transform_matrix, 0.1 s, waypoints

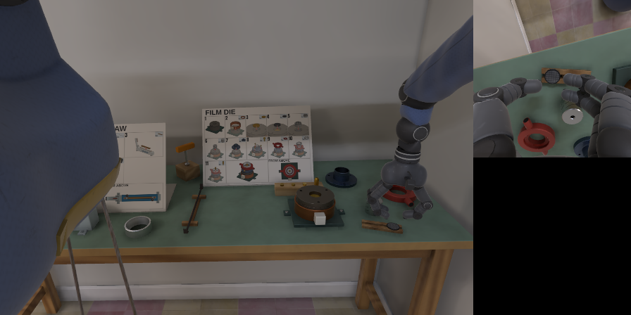R 571 -753 867, -1 0 -100, 17 99 0, 34, tips 0 -29 159, 15 28 160, -15 28 160. Base. Camera -254 -434 1410, 90 15 -41, 15 -99 -4
matrix: -0.985 0.171 -0.006 0.571 0.171 0.985 0.003 -0.753 0.006 0.002 -1.000 0.867; gripper: 0.034; thumb: 0.000 -0.029 0.159; index: 0.015 0.028 0.160; middle: -0.015 0.028 0.160
base: 0.000 0.000 0.000

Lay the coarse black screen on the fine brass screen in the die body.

matrix: -0.986 0.167 -0.004 0.572 0.167 0.986 -0.003 -0.753 0.004 -0.004 -1.000 0.860; gripper: 0.032; index: 0.015 0.027 0.160; middle: -0.015 0.027 0.161
